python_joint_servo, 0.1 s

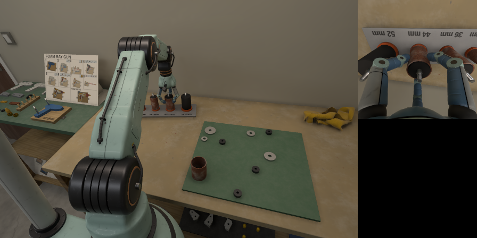R joints -11 54 57 -1 63 -61, 641 122 76, 0 0 -100, 30 95 0, 42, tips 0 -26 146, 27 16 146, -26 16 146. Torso joints 300. Base. Camera -204 -253 664, 73 29 -62, 30 -95 -9
arm.servo_j([-0.185, 0.945, 0.996, -0.023, 1.093, -1.070])
arm.gripper.move(0.042)
arm.move_thumb(0.000, -0.026, 0.146)
arm.move_index(0.027, 0.016, 0.146)
arm.move_middle(-0.026, 0.016, 0.146)
torso.move(0.300)
base.move(0.000, 0.000, 0.000)

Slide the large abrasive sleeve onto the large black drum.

arm.servo_j([-0.186, 0.942, 0.995, -0.025, 1.098, -1.069])
arm.gripper.move(0.046)
arm.move_thumb(0.000, -0.029, 0.146)
arm.move_index(0.029, 0.017, 0.146)
arm.move_middle(-0.028, 0.017, 0.146)
